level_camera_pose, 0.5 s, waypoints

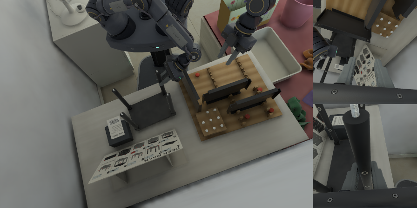R -132 912 464, -76 57 -30, -37 0 93, 21. L 152 707 438, -37 89 -27, 59 0 -81, 34. Base. Camera 1092, -16 93 35, 99 17 0
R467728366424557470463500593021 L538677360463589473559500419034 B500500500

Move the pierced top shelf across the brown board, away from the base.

R468728366424557470463500593034 L538677359
